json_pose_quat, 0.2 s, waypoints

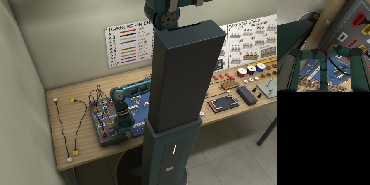R 23 174 850, 6 -5 -100, 100 2 6, 8, tips 0 -5 130, 15 9 137, -13 7 137. Base. Camera -630 386 1924, 61 -26 -75, -38 -93 2
{"arm": {"position": [0.023, 0.174, 0.850], "rotation": [0.039, 0.701, 0.712, 0.001], "gripper": 0.008, "thumb": [0.000, -0.005, 0.130], "index": [0.015, 0.009, 0.137], "middle": [-0.013, 0.007, 0.137]}, "base": [0.000, 0.000, 0.000]}

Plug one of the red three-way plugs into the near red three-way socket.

{"arm": {"position": [0.066, 0.176, 0.850], "rotation": [0.087, 0.700, 0.707, 0.049], "gripper": 0.000, "index": [-0.001, 0.000, 0.124], "middle": [0.003, -0.002, 0.124]}}
